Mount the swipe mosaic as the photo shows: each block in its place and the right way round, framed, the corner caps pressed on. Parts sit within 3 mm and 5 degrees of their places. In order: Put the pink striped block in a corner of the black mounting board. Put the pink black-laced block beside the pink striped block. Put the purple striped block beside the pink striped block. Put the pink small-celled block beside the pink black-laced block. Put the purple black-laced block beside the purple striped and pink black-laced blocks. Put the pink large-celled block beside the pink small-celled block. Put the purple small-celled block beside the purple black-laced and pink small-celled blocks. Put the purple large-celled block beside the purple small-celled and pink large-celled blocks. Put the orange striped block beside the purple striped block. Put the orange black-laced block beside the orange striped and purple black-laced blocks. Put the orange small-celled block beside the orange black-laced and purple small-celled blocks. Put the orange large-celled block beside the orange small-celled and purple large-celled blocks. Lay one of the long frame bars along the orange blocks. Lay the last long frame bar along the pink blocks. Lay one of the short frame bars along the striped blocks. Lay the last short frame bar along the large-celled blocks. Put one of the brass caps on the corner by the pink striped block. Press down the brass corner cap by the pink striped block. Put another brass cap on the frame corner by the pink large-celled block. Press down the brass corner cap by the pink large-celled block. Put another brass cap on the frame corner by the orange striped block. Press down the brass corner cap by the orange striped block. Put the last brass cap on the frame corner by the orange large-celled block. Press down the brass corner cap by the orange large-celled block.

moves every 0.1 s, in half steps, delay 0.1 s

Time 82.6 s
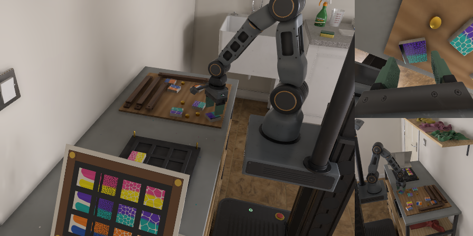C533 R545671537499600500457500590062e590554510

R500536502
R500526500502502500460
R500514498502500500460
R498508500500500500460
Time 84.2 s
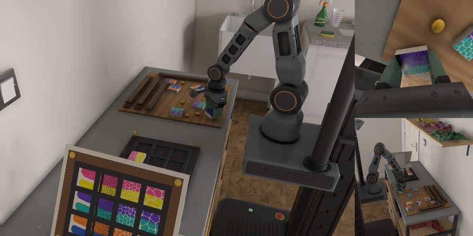C533 R545673536499600501457499590051e586555512

R454472434500510500500
R448480421498516500500
R443486414498520500500
R441490412498522500500
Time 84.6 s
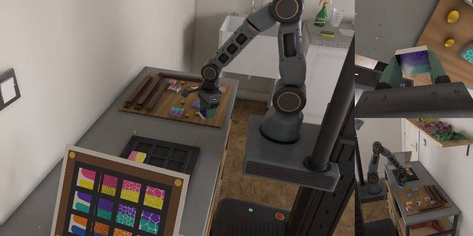C533 R535667522499600501465499594051e589554506

R439492409500522500500
R441494412500520500500
R439496409498520502500
R441500412498520502500
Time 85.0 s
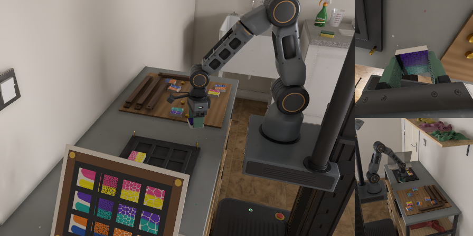C533 R522666502500600501480499598051e582555501

R441502412498522500500
R441502410498522500500
R441504412500522502500
R441504412500520502500
